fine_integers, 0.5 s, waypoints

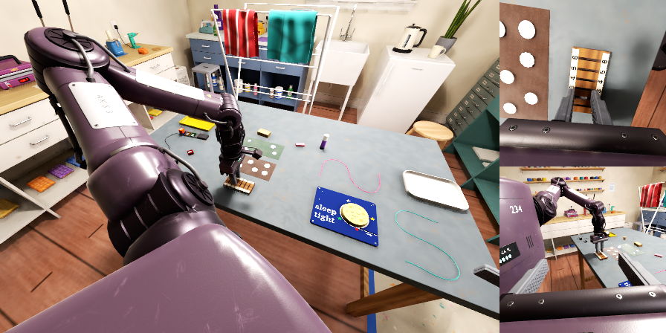R 340 -70 282, -28 96 -7, 96 28 1, 110. L 295 467 35, 4 0 -100, -81 -59 -3, 25. Camera 99 69 552, 38 58 -72, 84 -55 0
34025,-7038,28160,-10367,-13942,-9811,11000,29461,46693,3524,-27856,14168,-560,2468

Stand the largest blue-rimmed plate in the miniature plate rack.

33908,-7102,28187,-10354,-13950,-9830,11000,30800,48231,6147,-28478,9521,-3447,4241
